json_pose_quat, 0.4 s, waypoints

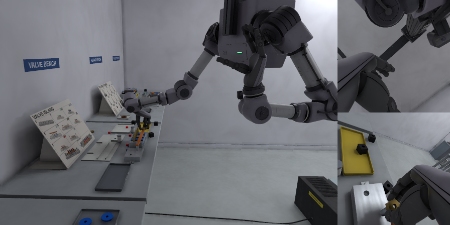R 398 -502 84, 1 -1 -100, -88 -47 0, 17, tips 13 30 124, 22 59 125, 5 65 125, -12 43 56, -28 40 51. L 245 277 573, 76 -17 62, 61 -13 -78, 96, tips 15 12 123, 26 -105 124, 5 -106 125, -16 -106 122, -40 -102 103. Base. Camera 634 948 545, -26 -93 -24, -96 27 1
{"right": {"position": [0.398, -0.502, 0.084], "rotation": [0.003, 0.859, -0.513, 0.009], "gripper": 0.017, "thumb": [0.013, 0.030, 0.124], "index": [0.022, 0.059, 0.125], "middle": [0.005, 0.065, 0.125], "ring": [-0.012, 0.043, 0.056], "little": [-0.028, 0.040, 0.051]}, "left": {"position": [0.245, 0.277, 0.573], "rotation": [0.563, -0.271, 0.340, -0.703], "gripper": 0.096, "thumb": [0.015, 0.012, 0.123], "index": [0.026, -0.105, 0.124], "middle": [0.005, -0.106, 0.125], "ring": [-0.016, -0.106, 0.122], "little": [-0.040, -0.102, 0.103]}, "base": [0.000, 0.000, 0.000]}

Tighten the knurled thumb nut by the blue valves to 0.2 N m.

{"right": {"position": [0.396, -0.497, 0.087], "rotation": [0.002, 0.690, -0.724, 0.000], "gripper": 0.002, "thumb": [0.013, 0.044, 0.119], "index": [0.021, 0.052, 0.122], "middle": [0.005, 0.056, 0.122]}, "left": {"position": [0.244, 0.277, 0.573]}, "base": [0.000, 0.000, 0.001]}
